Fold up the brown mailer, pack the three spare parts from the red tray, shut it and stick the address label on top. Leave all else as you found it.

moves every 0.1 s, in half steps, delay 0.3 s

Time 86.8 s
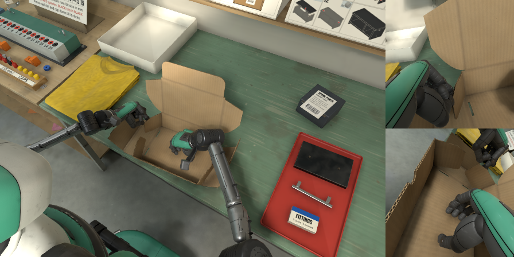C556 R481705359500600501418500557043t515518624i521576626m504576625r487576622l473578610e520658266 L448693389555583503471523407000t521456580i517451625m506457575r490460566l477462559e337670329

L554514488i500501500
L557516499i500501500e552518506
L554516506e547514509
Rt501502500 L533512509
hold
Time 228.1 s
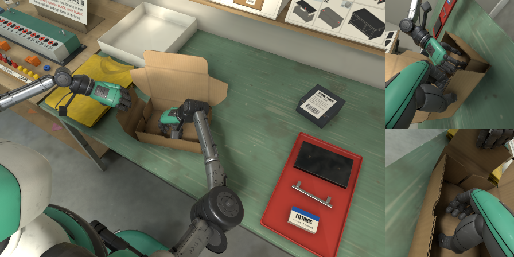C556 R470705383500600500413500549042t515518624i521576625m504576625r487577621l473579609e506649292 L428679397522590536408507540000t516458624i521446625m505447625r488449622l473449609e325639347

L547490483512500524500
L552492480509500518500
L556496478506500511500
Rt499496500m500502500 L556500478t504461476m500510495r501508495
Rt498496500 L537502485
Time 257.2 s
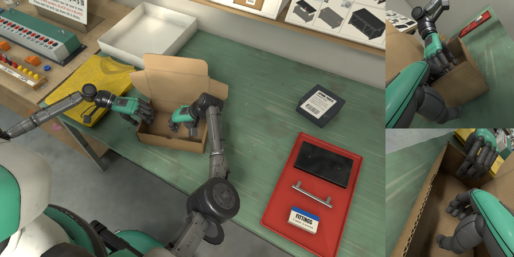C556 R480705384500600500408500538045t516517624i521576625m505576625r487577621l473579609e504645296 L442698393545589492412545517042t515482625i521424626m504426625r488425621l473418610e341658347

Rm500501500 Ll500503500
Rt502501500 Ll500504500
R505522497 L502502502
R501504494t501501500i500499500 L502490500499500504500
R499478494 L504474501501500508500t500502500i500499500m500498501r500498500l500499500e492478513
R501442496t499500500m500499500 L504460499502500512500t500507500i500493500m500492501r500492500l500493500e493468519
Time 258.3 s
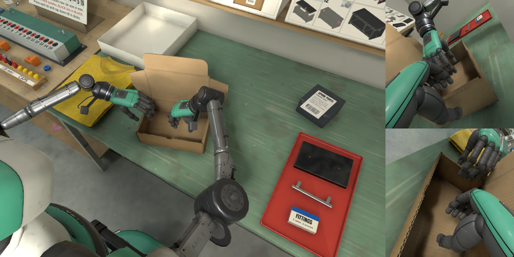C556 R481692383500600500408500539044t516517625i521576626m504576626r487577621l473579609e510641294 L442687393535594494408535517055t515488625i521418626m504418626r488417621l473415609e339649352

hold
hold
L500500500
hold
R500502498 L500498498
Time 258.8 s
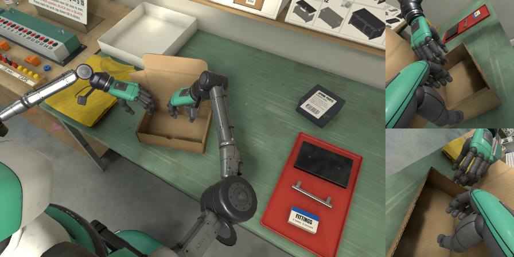C556 R482681383500600500408500539044t515517625i521576626m504576626r487577621l473579609e511638294 L442680393527596495406528517060t515491625i521416626m504416625r488415621l473413609e340647354

L501498496
L501498496
hold
hold
R503500496500506500500 L498500500500496502500
R510496485494534499500e535504469 L490502500494474513500
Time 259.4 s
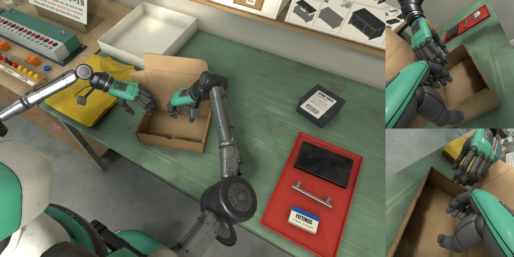C556 R482681383500600500408500539044t515517625i521576626m504576626r487577621l473579609e511638294 L443680392528596495406528517060t515491625i521416626m504416625r488415621l473413609e339647354

R520490473490564496500e557504446 L482502501490450523500
R528486462488576496500e561502435 L474500500488438526500
R531486456488580496500e553496435 L466500497488434528500
R535490455488580496500e546492440 L458502494488434528500
R538492451488580498500 L455500493488434528500
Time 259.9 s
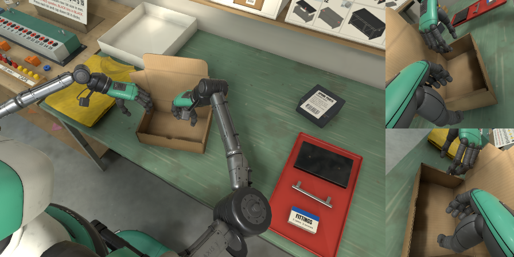C556 R486679377501600494430506571044t515517625i521576626m504576626r487577621l473579609e521639284 L438680393515599495402514485060t515491625i521416626m504416625r488415621l473413609e334642353

R543494444486582498500 L448502486488434528500
R546492438486582496500 L445498479486436526500
R546492428486580496500 L455494465481438521500
R542494424486580498500 L471488451476440512500
R526492425487576508500 L491484442471442502500
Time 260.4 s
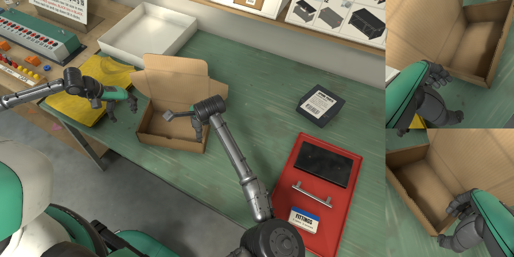C556 R497677363496599484499516599044t515517625i521576626m504576626r487577621l473579609e531636269 L425681389495599486429487431060t515491625i521416626m504416625r488415621l473413609e329636352

R502490432489572521500e514494460 L508480436467442493500
R473488441493570535500 L525476431462442484500
R453484448497566544500 L537472429459444477500
R446480459500564551500 L544468436459446475500
R446474469502562553500 L547464445461444476500e508508503
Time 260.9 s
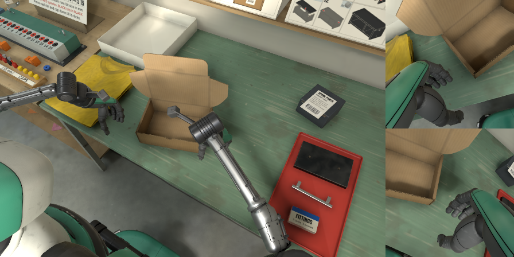C556 R501674345475595484555528579044t515517625i521576626m504576626r487577621l473579609e536635258 L423677375508593463470467411060t515491625i521416626m504416625r488415621l473413609e328635352

R453470477504562553500 L550462453461444476500e510508504
R458468483504564553500 L551460461462444474500
R465466489502564553500 L549458469462444474500
R471464493504562553500 L548458475462444474500
R478460497504562553500 L547456483464444474500
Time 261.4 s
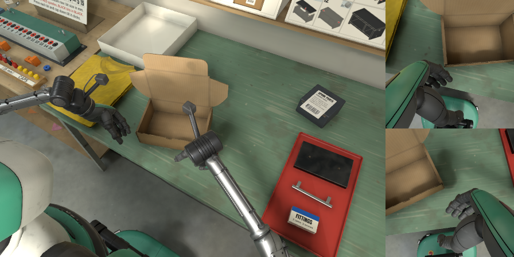C556 R484666337431570521572560536044t515517625i521576626m504576626r487577621l473579609e537638244 L439665358557565450506436424060t515491625i521416626m504416625r488415621l473413609e330638352

R486462500505558549500e502490462 L542460488465448476500
R494476501503536531500 L527474496478468484500
R498492500500512512500
hold
L498500502500500500500
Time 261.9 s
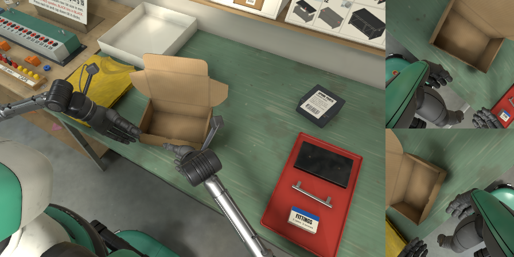C556 R479656338429538559552585507044t515517625i521576626m504576626r487577621l473579609e537637235 L451655354586538466519414452060t515491625i521416626m504416625r488415621l473413609e334643352

Lt501500500i500499500
R500500500 L500498498t516493501i501490499m500496501
Lt543469493i503471493m500481501r499489501l499497499
L500500500t554445477i505453481m500456495r497469496l496490497
Lt537429460i504459480m501441479r496451484l491475487
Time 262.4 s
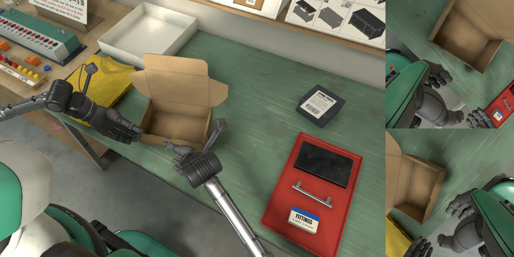C556 R479656338429537560550587506044t515517625i521576626m504576626r487577621l473579609e537637234 L451654354587536468519413453060t515491625i521416626m504416625r488415621l473413609e334643352

Lt499432455i503473482m501454477r496458481l489469479
Lt486456469r498477486l492477482
Lt486480486i501492492m500491492r499490491
Lt493493495r499493493l498496495
Lt495498500l499498497
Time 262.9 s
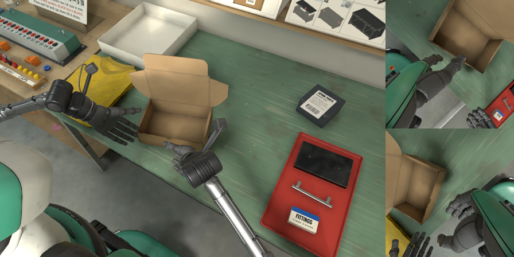C556 R479656338429537560550587506044t515517625i521576626m504576626r487577621l473579609e537637234 L451654354587536468519413453032t564403578i526362602m504350605r483362605l462382591e334643352

Rt515507500i501509500m500505501r500501500 Lt497499500
Rt540526493i502535494m500526502r499513501l498504500
Rt552548478i504553482m500548496r498537497l495513498
Rt537563461i504551476m500563481r496555485l491529489
Rt502564454i503530481r496550477l490534482
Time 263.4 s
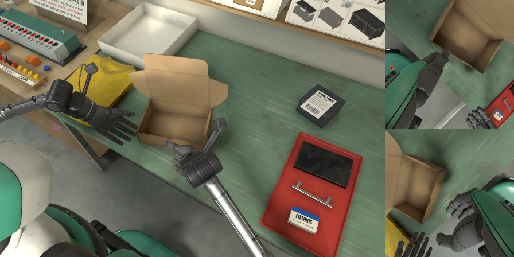C556 R479656338429537560550587506047t532525625i522588626m504584627r487580622l472580609e537637234 L451654354587536468519414453029t556396575i527357597m504346602r482355598l460378585e334643352

Rr497530480l493529480
Rt488519485i501506493m500510491r499513489
Rt494506496i501505494m500507493r500505495l499506493
Rt497503498l499502497
Rt497502499r500501499 B500494498
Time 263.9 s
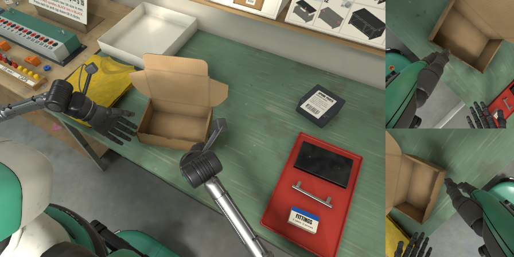C556 R479656338429537560550587506027t560601575i526639602m504647609r482641601l461619590e537637234 L451654354587536468519414453030t556396574i527357597m504346602r482355598l460377585e334643352

Rt498500501 B501484495
B501473492
Rt500500501 B501464489
B502455487
B502449485
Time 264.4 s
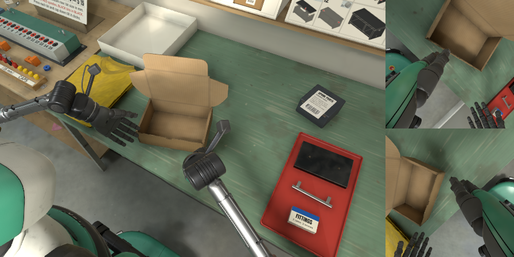C556 R482656336430537561550586505029t556604574i527643597m504653603r483645597l460623585e539637232 L455654352587536467518413453030t556396574i527357597m504346602r482355598l460377585e338643351

B502445484
B502443483
B502443483
B502446484
B502452486
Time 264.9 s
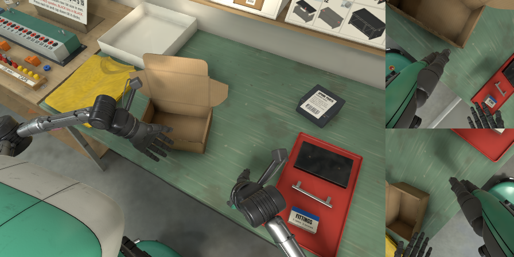C556 R514656316433537565550587502029t556604574i527643597m504653603r483645598l460623585e564637209 L487654334585536461515413452030t556396574i527357597m504346602r482355598l460377585e371643341

B501459488
B501468491
B501479494
B501490497
B504495499
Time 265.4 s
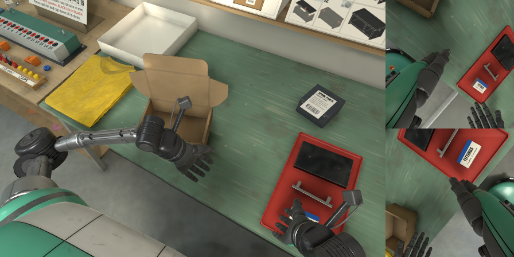C556 R538656299437536568550587500029t556604574i527643597m504653603r483645598l460623585e583637189 L513654318583537457513414451030t556396574i527357597m504346602r482355598l460377585e396643331

B513494500
B522490500
B529486500
B530485500
B527487500
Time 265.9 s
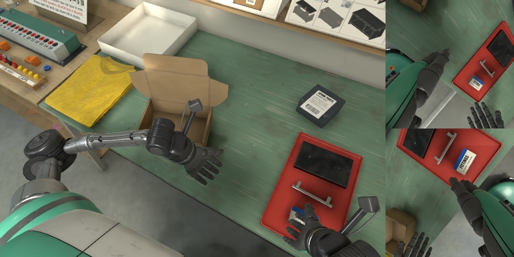C556 R544655300437537569551586500029t556604574i527643597m504653603r483645598l460623585e590637190 L518654319583536457512414451030t556396574i527357597m504346602r482355598l460377585e404643332

B520491500
B510495500
hold
hold
hold
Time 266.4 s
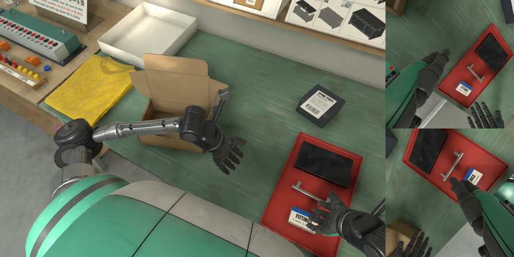C556 R558656306437537568550587500029t556604574i527643597m504653603r483645598l460623585e602637196 L533654326582536457513413452030t556396574i527357597m504346602r482355598l460377585e416643338

hold
hold
hold
hold
R537506524500496500500 L538506518500496500500
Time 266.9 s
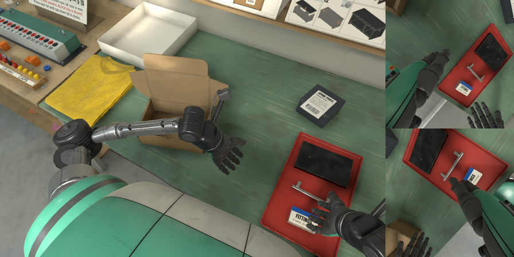C556 R558656306437537569550587500029t556604574i527643597m504653603r483645598l460623585e602637196 L532654326583536457513413451030t556396574i527357597m504346602r482355598l460377585e416643338

R576514548500494500500 L577514538500494500500
R594518561500494500500t501500500 L596518547500494500500
R594516561500494500500 L596518547500492500500
R590514558500492500500 L590516544500490500500
R588514556500492498500 L588514544502490500500
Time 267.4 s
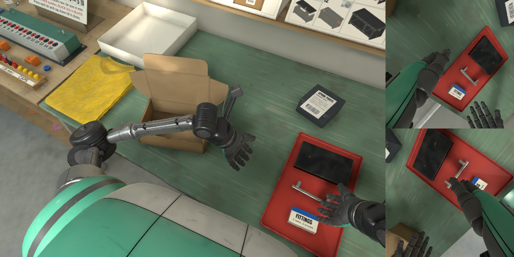C556 R570658314435537566550587501029t556604574i527643597m504653603r482645598l460623585e602639200 L545656332584536459514413452030t556396574i527357597m504346602r482355598l460377585e430649341

R588516556500494498500t498500500 L590516544502492500500
R590516558500496500500 L592518545500492500500e585492501
R592516559500496500500t499500500 L592518547500490500500
R588516556500494498500 L588516546502490500500
R570524547500496498500 L573524536502492500500
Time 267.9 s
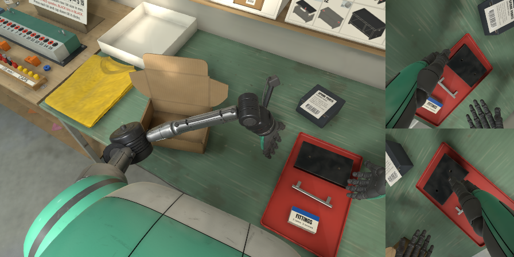C556 R595662329430536561549587505030t558603574i527643597m504653603r482645598l460623585e601642216 L570661344586536465517413454030t556396574i527357597m504346602r482355598l460377585e454651341

R547536538500498498500t498501500 L557536523500494500500
R521550523t499501500 L535550509
R500556510t501500500e493512507 L516556500
R493538503 L505538497
Rt500499500 L500512498
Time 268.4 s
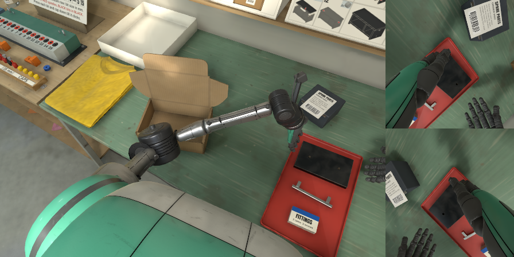C556 R611671340427536558549587508029t555604574i527643597m504653603r482645598l460623585e598642233 L588669353588536469520413455030t556396574i527357597m504346602r482355598l460377585e470650338

Rt499500500
R500500498500500500500 L500500500
L500500500
R500500500
hold
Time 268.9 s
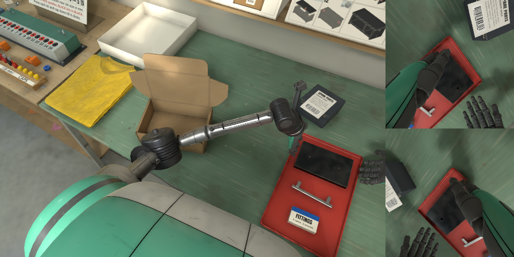C556 R610676341427537558550587507029t556604574i527643597m504653603r482645598l460623585e598643232 L589674352588536470520413455030t556396574i527357597m504346602r482355598l460377585e470652336

hold
hold
R500496500 L498498502
hold
L500498500
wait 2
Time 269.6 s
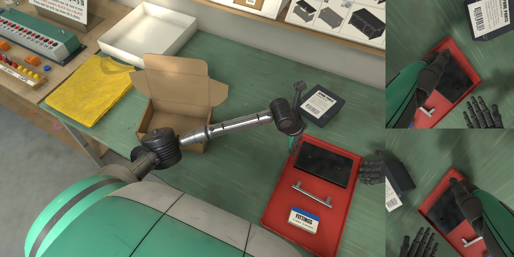C556 R610676341427537558549587507029t555604574i527643597m504653603r482645598l460623585e598643233 L589674353588536470520413455030t556396574i527357597m504346602r482355598l460377585e470652337

R491514503 L505512497
R487526506500502500500 L509524493
R487526504 L509528493
R491518503 L505522497
R493518503 L503518496
R495518503 L503516496
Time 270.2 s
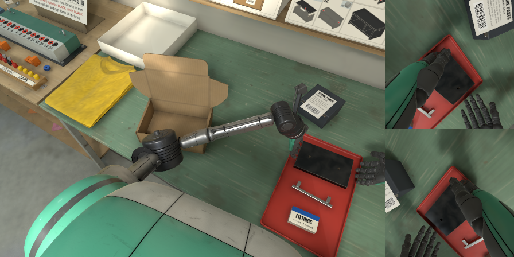C556 R608680342428537559549587507029t555604574i527643597m504653603r482645598l460623585e597645232 L590678352588536470520413455030t556396574i527357597m504346602r482355598l460377585e471653335

R498516502 L502516498m500500499
R500514500m501500500 L502516498500502500500m500500499r500499499
R500510500 Lm500501500
L500506500500500500500m500501501r500501500
Rm500501499 Lm498500500r500501500
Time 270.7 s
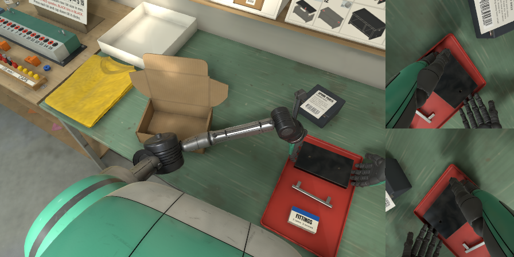C556 R607684342428537559550586507029t555604574i527643597m504653602r482645597l460623585e596646233 L591683351588536469520413454030t556396574i527357597m505346601r482354597l460377585e472655334

Lr500501501
Rm499502498 L504504501m498500501
R495500503 L506500499m498500501
R493496505 L509498497m498501502
R491496507 L511498496m497501502
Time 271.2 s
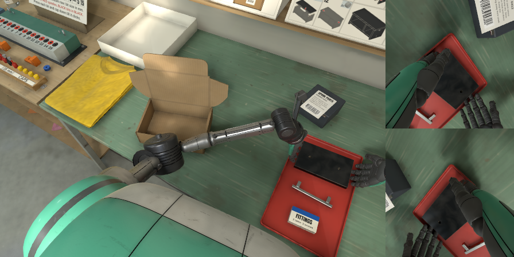C556 R607684342429538559551586506029t555604574i527643597m505652603r482645597l460623585e596646233 L591683351588537470520414454030t556396574i527357597m505346601r482355597l460377585e472655334

R489498506 L513498494m498501502
R485498508m499499501 L514498490m498501501e508494499
R485498508 L514498490m499503503r501502503
R487500506m499497504r500495505 L511498492r501503504
Rr500494507 Lm499505505r501505506
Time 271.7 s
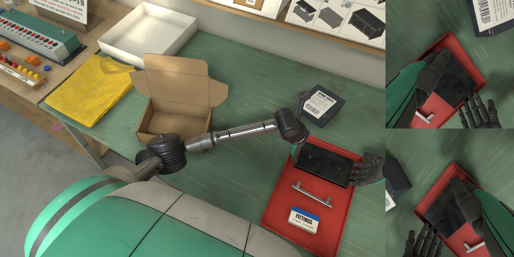C556 R606684343429538559551586506031t555604574i527643597m505657597r482648593l460623585e596646233 L593683350587538470522414453031t556396574i527357597m504343598r482352594l460377585e474653334

R489500504r500495506 Lm499505506r501506506
Rm499494508r500492509 Lm499506506r501506506
Rm499493509r500491510
Rm499491510r500491511 Lm499506506r501504505
R489496506m499491510r500491511 L509494491m499506506r501504505
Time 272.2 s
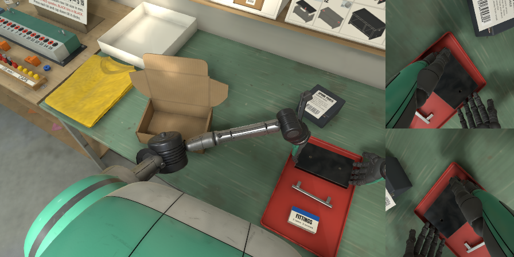C556 R605684344429539559552585506032t555604574i527643597m504658596r482649591l460623585e596646233 L593683350587539471523415453031t556396574i527357597m504344599r482353595l460377585e475653334

R487490506m499491510r500491511 L509488491m499505504r501505505
R487480506 L509478491m500506505r501505506
R483468503m500491510r501490511 L508466489m500504503
R479460503m500491510 L504458488
R478456501m500490511 L500454488m500504503
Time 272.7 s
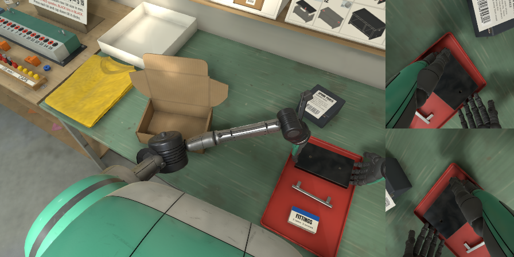C556 R605683343429540558552585505031t555604574i527643597m504656598r482648594l460623585e596646233 L593682351587540471523415453031t556396574i527357597m504344600r482353595l460377585e475653334

R478456501r501490510 L500452486m500505505r501508509
R482470501505500507500 L504466488m500507507r501509510
R485486504m500491509 Lr501512513
Lm500508509r501512514
Lm500508509r501512514
